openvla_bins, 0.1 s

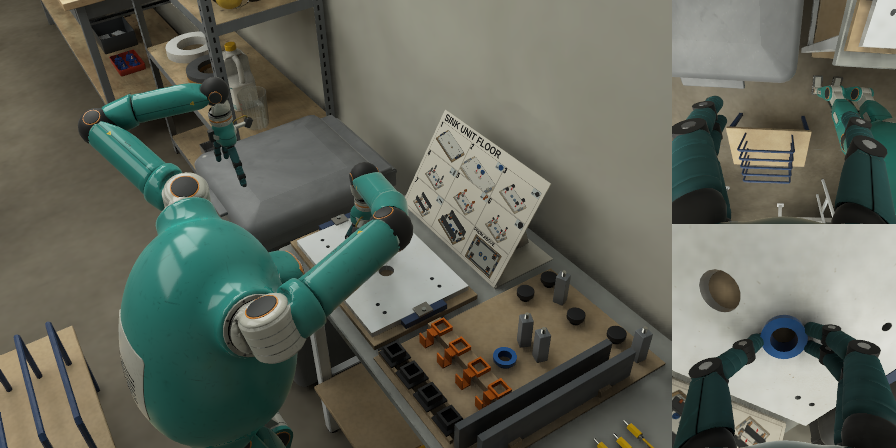R 90 65 1867, 9 77 64, -93 -17 33, 44, tips 0 -31 146, 12 30 146, -12 30 147. L -281 -152 1919, 9 77 64, 48 52 -70, 126, tips 0 75 145, 12 -74 147, -12 -74 147. Base. Camera 2158, -9 -76 -64

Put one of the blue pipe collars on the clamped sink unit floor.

128 128 128 128 128 128 96 128 127 128 128 129 128 128 129 128 128 128 128 128 128 128 255 128 128 128 128 128 128 128 128 128 128 128 128
